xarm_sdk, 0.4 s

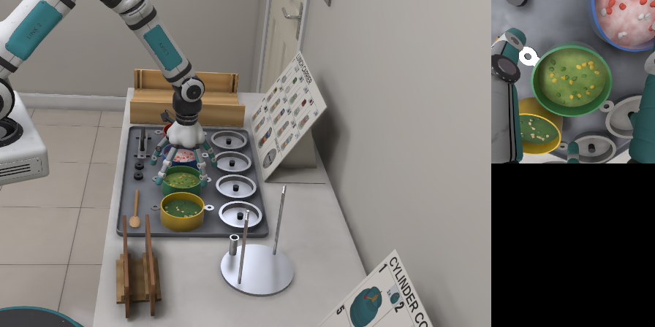R 548 -22 84, 0 0 -100, 75 -67 0, 158, tips 0 -90 147, 112 -36 130, 53 73 147, -53 73 147, -112 -36 130. Base. Camera -69 -1286 997, 46 71 -53, 87 -49 9
arm.set_servo_cartesian([548.2, -21.7, 84.4, -179.9, 0.1, 48.2])
arm.set_gripper_position(850)
arm.move_thumb(0.0, -90.0, 146.8)
arm.move_index(112.1, -36.2, 129.6)
arm.move_middle(53.1, 73.3, 147.0)
arm.move_ring(-52.7, 72.7, 146.9)
arm.move_little(-112.1, -36.4, 129.7)
base.move(0.0, 0.0, 0.0)

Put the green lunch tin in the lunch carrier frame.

arm.set_servo_cartesian([545.3, -17.3, 52.9, -179.9, 0.2, 48.2])
arm.set_gripper_position(744)
arm.move_thumb(0.0, -76.0, 146.0)
arm.move_index(111.8, -36.3, 129.8)
arm.move_middle(44.7, 61.8, 146.4)
arm.move_ring(-44.3, 61.3, 146.3)
arm.move_little(-112.5, -36.6, 129.4)
